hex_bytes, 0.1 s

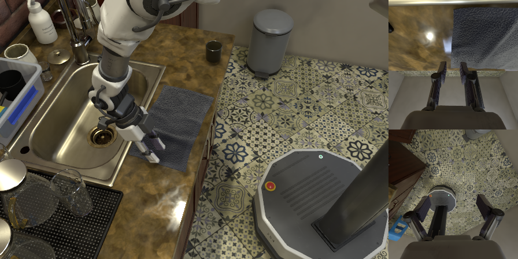R 434 516 1311, 0 100 0, 86 0 51, 96. L -96 715 465, 40 91 -13, 31 0 95, 30. Camera 1569, 0 80 60, 100 -1 0

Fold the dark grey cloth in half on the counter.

8008008008008008000007F07FF7FE800800800AFB
